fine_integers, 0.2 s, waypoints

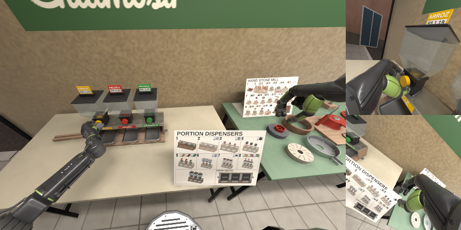R 329 -378 430, 0 0 -100, 100 0 0, 16, tips 15 31 124, 24 62 125, 6 62 125, -10 40 66, -21 39 60. L 604 392 174, 89 -4 -46, -21 -92 -33, 16, tips 16 -27 125, 15 -71 125, 6 -45 63, -10 -43 56, -22 -42 51. Base. Head -5 43. Camera 104 -8 676, 73 -6 -68, -9 -100 0
32933,-37819,42984,-22260,-22155,-67,1595,1499,3142,12439,2379,6232,12545,594,6244,12503,-995,4035,6616,-2146,3882,5974,60390,39216,17387,-24880,5383,-15209,1639,1607,-2683,12465,1520,-7104,12501,623,-4539,6260,-1041,-4302,5563,-2211,-4232,5114,0,0,0,-860,7511

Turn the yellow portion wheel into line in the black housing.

32947,-37732,42977,-22263,-22157,-60,1588,1503,3151,12439,2376,6241,12523,574,6174,12511,-1004,4034,6538,-2124,3879,5976,60382,39279,17415,-24889,5404,-15218,3220,1548,-1359,12388,1498,-7980,12502,623,-4439,6710,-991,-4102,5813,-2161,-4032,5314,6,23,1,-860,7511
